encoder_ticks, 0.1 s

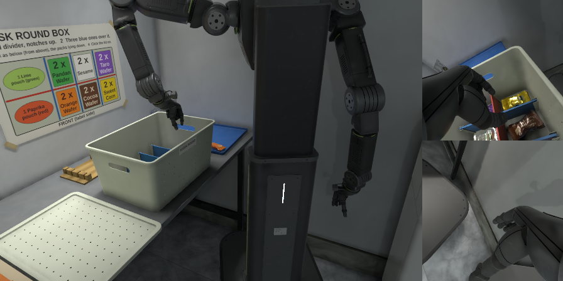R joints -42 6 5 51 -23 18 26, -41 -269 572, -21 0 -98, 98 0 -21, 81, tips 13 -10 103, 18 89 104, 3 90 105, -11 90 102, -24 88 86. L joints 7 109 -119 127 70 47 -17, 28 362 935, -8 -19 -98, -95 33 1, 22, tips 13 -16 104, 13 -64 105, 5 -36 62, -8 -34 55, -18 -33 50. Torso joints 840. Base. Camera -985 233 1317, 91 1 -41, 0 -100 -3
1568,2114,2105,2624,1783,2251,2342,81,13,-10,103,18,89,104,3,90,105,-11,90,102,-24,88,86,2125,3292,690,3490,2842,2587,1855,22,13,-16,104,13,-64,105,5,-36,62,-8,-34,55,-18,-33,50,840,0,0,2048

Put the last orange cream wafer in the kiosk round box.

1567,2114,2105,2627,1782,2249,2343,81,13,-10,103,18,89,104,3,90,105,-11,90,102,-24,88,86,2088,3413,849,3553,2765,2487,2003,34,13,-7,104,13,-71,105,5,-36,62,-8,-34,56,-18,-33,50,840,0,0,2048
